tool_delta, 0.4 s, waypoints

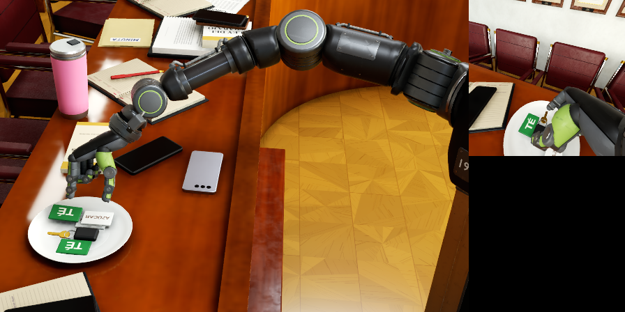R -246 804 1057, -1 87 -50, -99 6 13, 36, tips 16 14 113, 17 83 113, 6 50 70, -12 46 63, -26 44 58. Camera 912, 2 56 83, 100 -4 0

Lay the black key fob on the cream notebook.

R502510510500500489501t499499500i500504499m500500500r500500500l500500500
